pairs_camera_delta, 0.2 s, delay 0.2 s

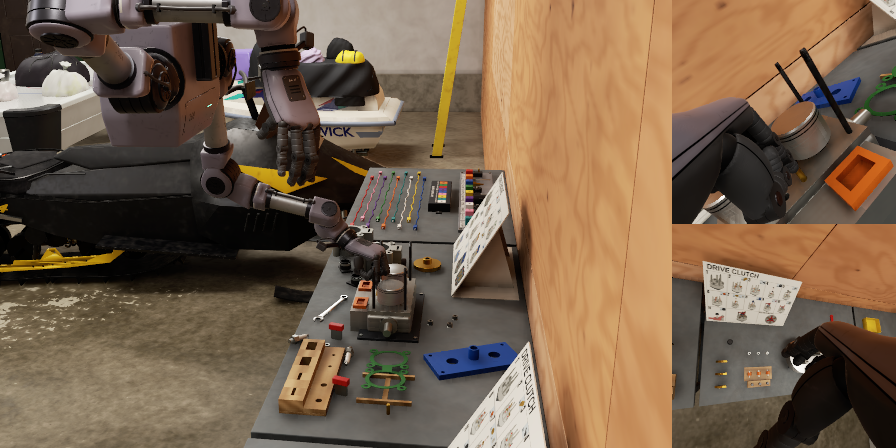R -83 -112 1225, -33 75 58, 62 63 -46, 96, tips 15 -12 123, 26 105 124, 5 106 125, -16 106 122, -40 102 103. L 113 166 2087, 30 95 10, -81 20 55, 0, tips 21 -44 80, 20 -48 125, 5 -43 74, -11 -40 66, -27 -38 60. Base. Camera 1753, -2 -94 -33

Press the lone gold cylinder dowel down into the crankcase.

R: position x=-1 y=+0 z=-1 rotation rx=+0.0 ry=+0.0 rz=+0.0 thumb thumb_x=+0 thumb_y=+0 thumb_z=+0 | L: position x=-4 y=+12 z=+4 rotation rx=+0.3 ry=-0.2 rz=+0.6 thumb thumb_x=+0 thumb_y=+0 thumb_z=+0 index index_x=+0 index_y=-2 index_z=+1 middle middle_x=+0 middle_y=+0 middle_z=+0 ring ring_x=+0 ring_y=+0 ring_z=+0 little little_x=+0 little_y=+1 little_z=+0 | base forward=+0 left=+0 turn_left=+0.0
